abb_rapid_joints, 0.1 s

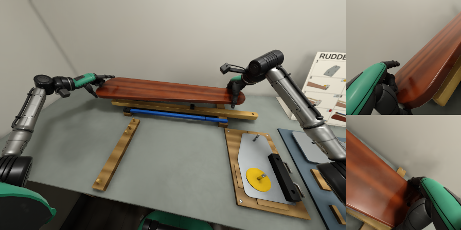R joints 61 29 -37 91 34 -89 32, 622 -169 99, -3 -1 -100, 100 1 -3, 96, tips 16 -10 123, 21 111 121, 4 101 125, -13 101 122, -27 99 105. L joints 33 50 7 68 96 -61 -58, 610 478 99, 47 -26 -85, -74 41 -53, 56, tips 15 -14 109, 24 -127 113, 6 -43 74, -10 -40 66, -21 -39 60. Torso joints 240. Base. Head 10 38. Camera 143 16 434, 69 14 -71, 17 -98 -2
T_ROB_R: MoveAbsJ [60.7,29.2,-37.4,91.4,33.9,-89.0,31.9], vmax, fine, tool0;
T_ROB_R: g_MoveTo 96.0;
T_ROB_R: Set_thumb [16.2,-10.0,122.8];
T_ROB_R: Set_index [20.8,110.5,120.7];
T_ROB_R: Set_middle [4.1,100.8,125.2];
T_ROB_R: Set_ring [-12.6,101.4,121.5];
T_ROB_R: Set_little [-27.4,98.6,105.2];
T_ROB_L: MoveAbsJ [33.4,50.0,6.8,68.2,96.2,-61.3,-58.3], vmax, fine, tool0;
T_ROB_L: g_MoveTo 56.5;
T_ROB_L: Set_thumb [15.3,-13.6,108.9];
T_ROB_L: Set_index [23.6,-126.8,113.0];
T_ROB_L: Set_middle [6.2,-43.4,74.1];
T_ROB_L: Set_ring [-9.8,-40.2,66.0];
T_ROB_L: Set_little [-21.5,-38.8,59.5];
Set_torso [239.7];
Set_base [0.0,0.0,0.0];
Set_head [10.1,37.7];

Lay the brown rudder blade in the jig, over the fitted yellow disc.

T_ROB_R: MoveAbsJ [58.0,30.1,-37.5,99.0,32.9,-92.4,36.1], vmax, fine, tool0;
T_ROB_R: g_MoveTo 86.2;
T_ROB_R: Set_thumb [11.5,5.4,123.8];
T_ROB_R: Set_index [20.6,88.3,126.4];
T_ROB_R: Set_middle [4.4,83.6,125.0];
T_ROB_R: Set_ring [-11.7,93.9,123.2];
T_ROB_R: Set_little [-26.4,99.7,104.2];
T_ROB_L: MoveAbsJ [26.1,52.3,12.8,72.0,98.7,-62.9,-58.3], vmax, fine, tool0;
T_ROB_L: g_MoveTo 54.5;
T_ROB_L: Set_thumb [16.4,-15.1,107.4];
T_ROB_L: Set_index [23.4,-126.6,113.0];
T_ROB_L: Set_middle [6.2,-43.5,74.6];
T_ROB_L: Set_ring [-9.8,-40.3,66.0];
T_ROB_L: Set_little [-21.2,-39.1,60.1];
Set_base [-0.2,-0.1,0.0];
